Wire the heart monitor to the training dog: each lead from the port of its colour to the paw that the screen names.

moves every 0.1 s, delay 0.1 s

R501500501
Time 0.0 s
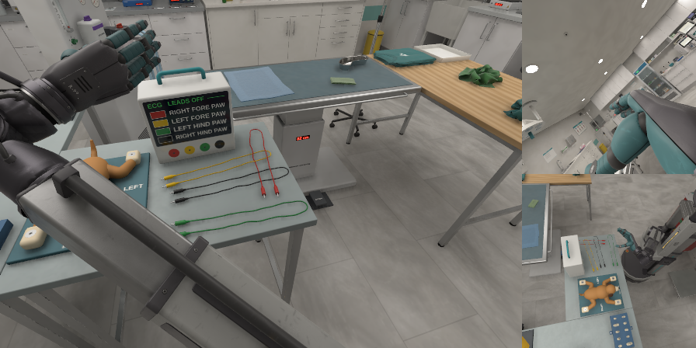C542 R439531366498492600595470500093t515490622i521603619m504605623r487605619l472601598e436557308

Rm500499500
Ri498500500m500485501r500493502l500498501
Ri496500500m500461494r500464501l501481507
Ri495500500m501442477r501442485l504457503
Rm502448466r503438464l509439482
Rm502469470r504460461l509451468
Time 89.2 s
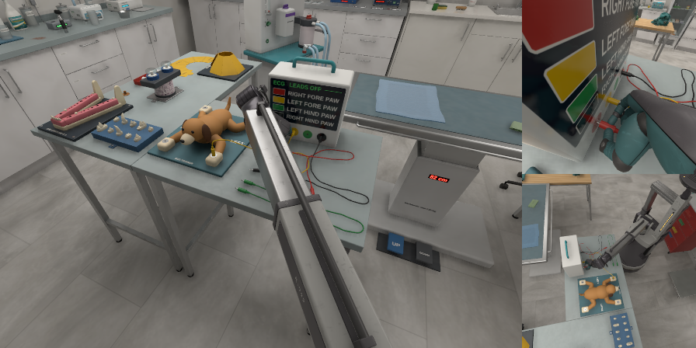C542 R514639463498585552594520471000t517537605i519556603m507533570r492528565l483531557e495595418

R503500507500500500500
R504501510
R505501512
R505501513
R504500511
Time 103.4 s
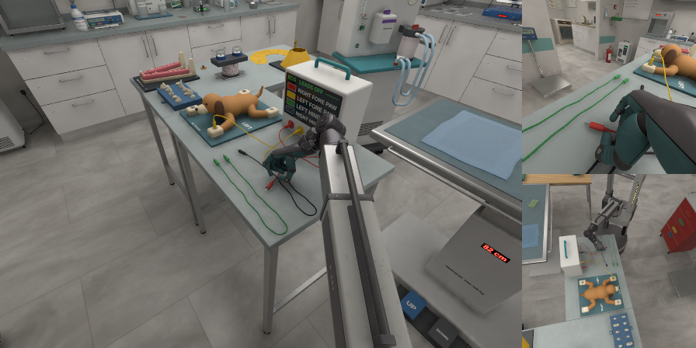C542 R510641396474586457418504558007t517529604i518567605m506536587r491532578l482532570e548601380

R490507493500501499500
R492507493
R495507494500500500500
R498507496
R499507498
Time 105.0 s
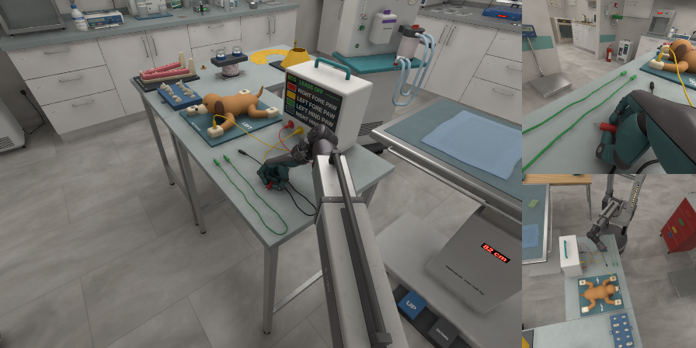C542 R505647392474587458419504558002t517532604i518562604m506536587r491532578l482532570e543606376

R501502500t500502500i501496500
R501503500t500502499i501496499
R500504501t500501500i500499500
R500505501t500503498i500496498m500500499r500499498l501500500
Rt500507497i501493496m500498496r500499496l501499497
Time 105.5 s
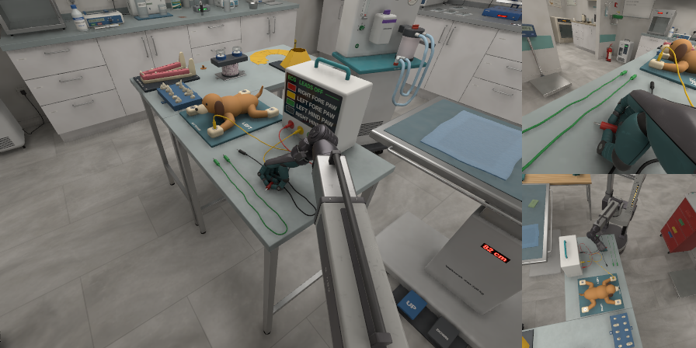C542 R505647392474587458419504558000t518534604i519558604m506536586r491532578l482532570e543606376

R501506500t500510495i502490494m500498496l501499496
Rm500498496r500499496l502499496
Ri502491495m500498496r500499496l502500496
Rm500499496r500499496l501500496
R500506500m500499496r500499496l501499496
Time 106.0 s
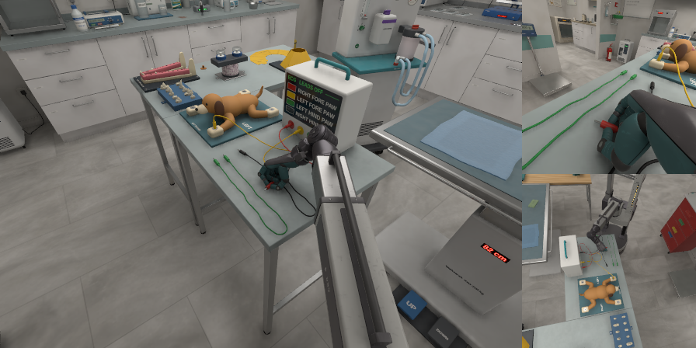C542 R505647392474587458419504558000t519536603i519558603m507534581r491530574l484531565e543606376

Rm500499496r500499496l501499496
R500506500i501490495m500499496r500499496l501500496
Rm500499496r500499496
Rm500499496r500499496l500500498
R500506500m500500497r500500496l499500499
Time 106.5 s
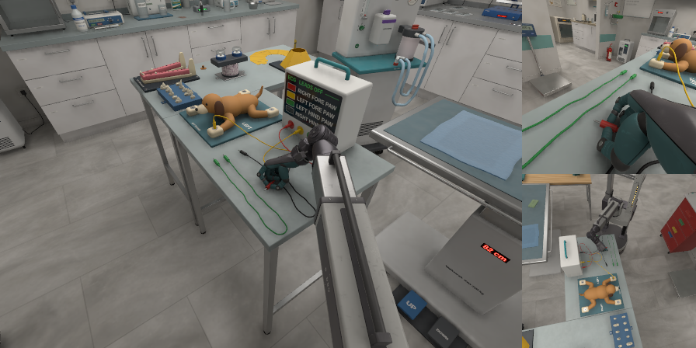C541 R504646398474587458419504559000t520537603i522558603m507532574r492529569l484531558e541605381

hold
Rm500501498r500500497
hold
Rt498508496i498491495m500501498r500500497
R499501500501500500500t498507497i498492496
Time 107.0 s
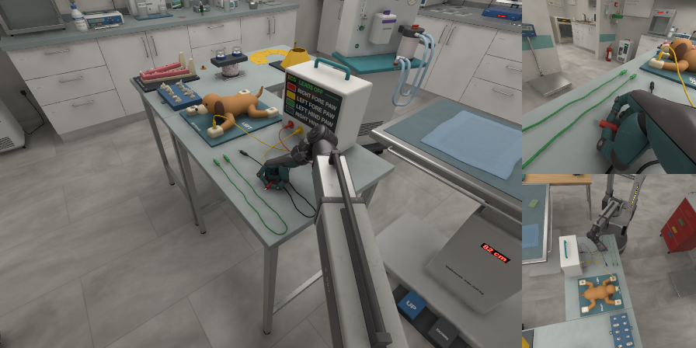C541 R504646398474587458419504559000t520537603i521558603m507532571r492528566l483531557e541605381

R499496500502501500500t498506497
R500488500503503499500t499505497i501493497
R502480500503506498500t499504497i501494497
R503477502503511497500t500502498i501496498m500500501r500501498
R504477505502515496500t500501499m500500504r500501500l501500504
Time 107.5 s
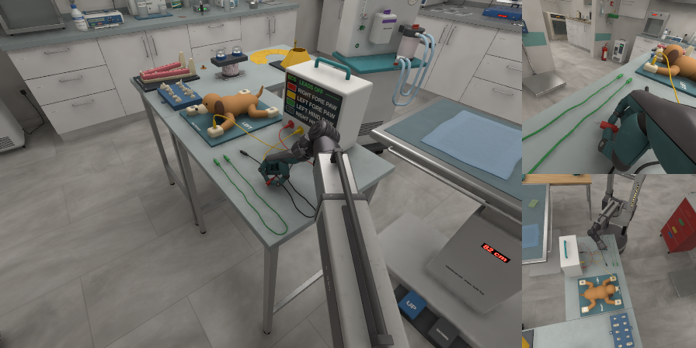C542 R506641393474589463423504563000t518537604i519558604m507533570r492528565l483531557e543602372

R505479507501517496500m500500505r500501502l501500505
R506481508501517497500m500500505r500501503
R507482509501517498500l500501504
R508482510502517498500m500501503r499500501
R509481512502516499500
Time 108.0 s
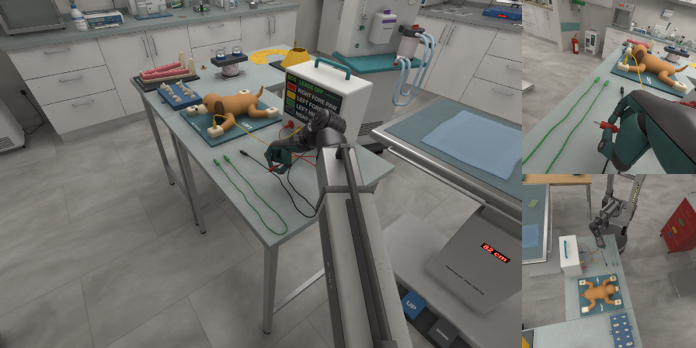C542 R509630398469592476449506586000t518536604i519558604m507533576r492530569l483531561e542589364

R509481512502513499500l500500502
R507487508502508500500i500496498
Rl501500502
R501500501m500500501
hold
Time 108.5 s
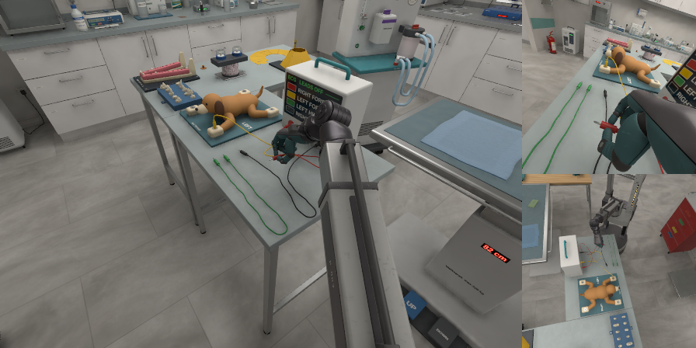C542 R511624401467593482460503592000t518536604i519558604m507534578r491530570l483531563e543585362

hold
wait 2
B500503498
B499507495
B499512492
B499515490
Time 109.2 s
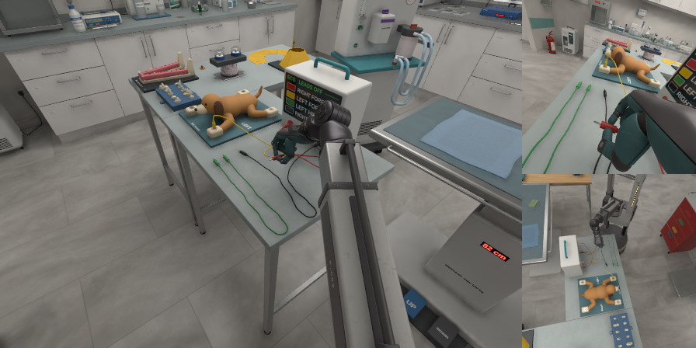C543 R511624401467593482460503592000t518536604i519558604m507533578r491530570l483531563e542585362

B499519487
B498522484
B498526481
B498530479
B498534477
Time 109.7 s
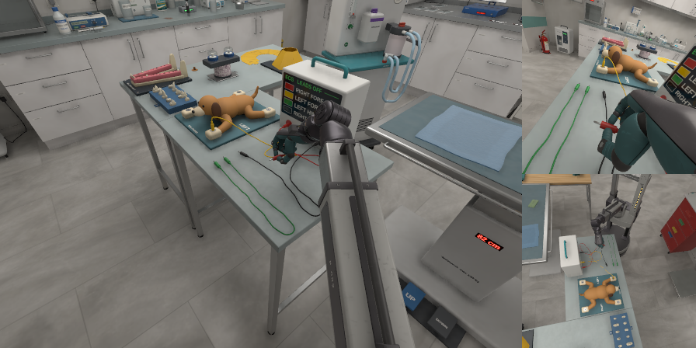C543 R511628402466593483463503593000t518536604i519558604m507533578r491530570l483531563e541589362

B497537474
B497540472
B497543469
B498546468
B498549466
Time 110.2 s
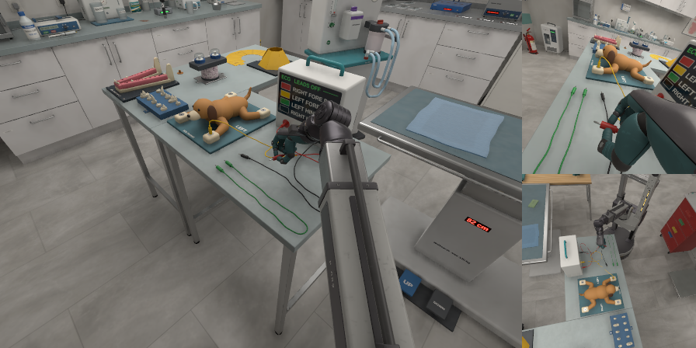C542 R511623405466593483462503592000t518536604i519558604m507533578r491530570l483531563e541584366

B497552464
B497554461
B497558459
B497560458
B497562457
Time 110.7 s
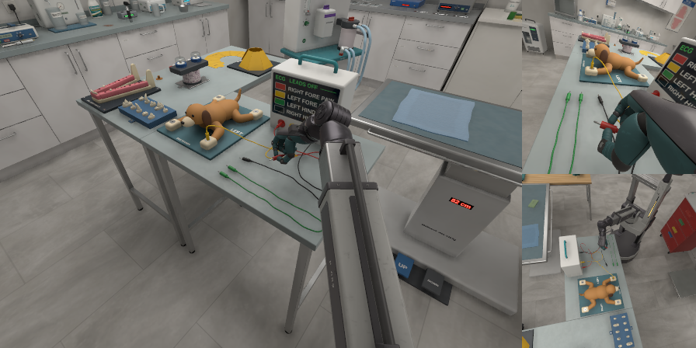C543 R511628402466593483463503593000t518536604i519558604m507533578r491530570l483531563e542589363

B497563455
B497566453
B497567453
B497568452
B497569451
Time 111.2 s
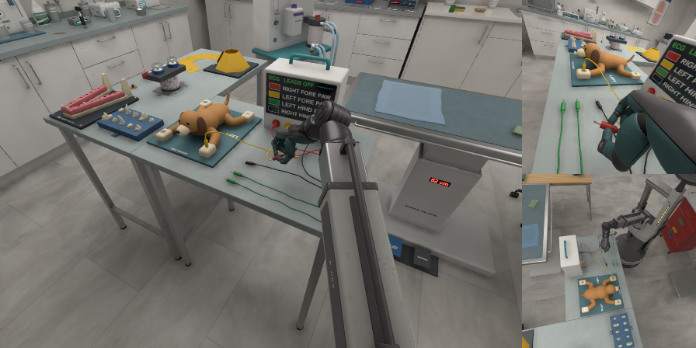C542 R509626405466593483463503593000t518536604i519558604m507533578r491530570l483531563e539587365

B497571450
B496572450
B496572449
B497573449
B497573449
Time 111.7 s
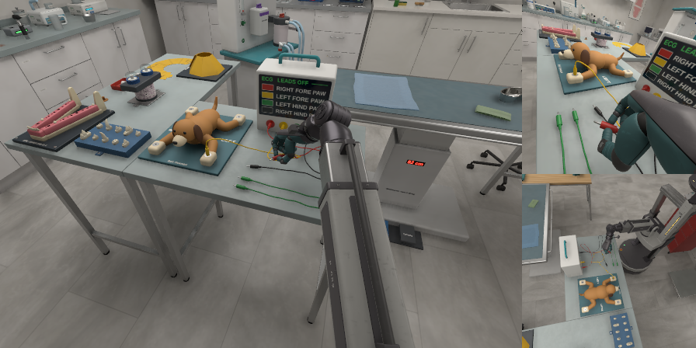C542 R512625404466593483462503593000t518536604i519558604m507533578r491530570l483531563e544586366

B497573449
B497572449
B497573449
B497571450
B497571450
